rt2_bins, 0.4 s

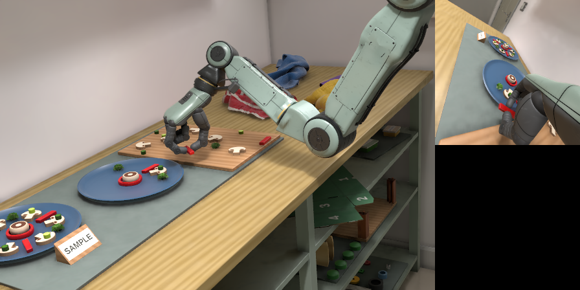R 653 47 54, 1 1 -100, 61 79 2, 2, tips 22 40 129, 25 68 130, 8 53 80, -13 50 72. Base. Camera -275 1278 627, 53 -78 -34, -84 -53 -10

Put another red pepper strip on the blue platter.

0 142 205 128 129 129 133 255 128 128 128 128 128 128 128 128 128 128 128 128 128 128 128
